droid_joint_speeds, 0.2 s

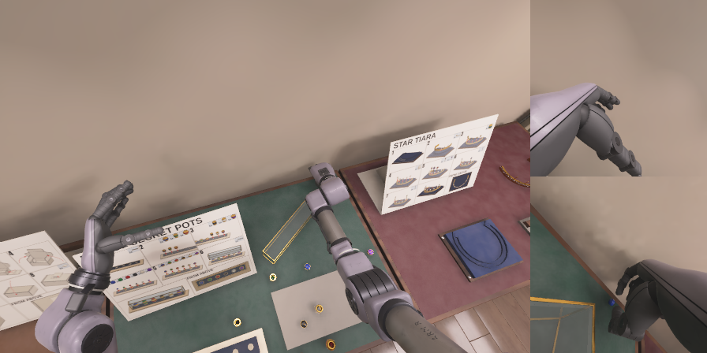R joints 21 5 52 -15 -27 4, 612 -365 21, 15 -28 -95, 99 4 15, 10, tips 16 29 108, 22 63 110, 5 43 75, -11 40 66, -27 37 60. L joints -10 14 135 49 -34 46, 482 169 407, 43 -90 -13, -88 -38 -28, 96, tips 15 12 123, 26 -105 124, 5 -106 125, -16 -106 122, -40 -102 103. Torso joints 581. Base. Head -17 60. Camera 223 -20 877, 47 -15 -87, -30 -96 0

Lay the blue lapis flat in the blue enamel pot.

[0.10, 0.01, -0.31, -0.09, 0.20, 0.10, 0.91, 0.000, 0.000, 0.000, 0.000, 0.000, 0.000, 0.000, 0.000, 0.000, 0.000, 0.000, 0.000, 0.000, 0.000, 0.000, 0.00, 0.00, 0.00, 0.00, 0.00, 0.00, 0.00, 0.000, 0.000, 0.000, 0.000, 0.000, 0.000, 0.000, 0.000, 0.000, 0.000, 0.000, 0.000, 0.000, 0.000, 0.000, 0.000, 0.000, 0.000, 0.00, 0.00, 0.00]
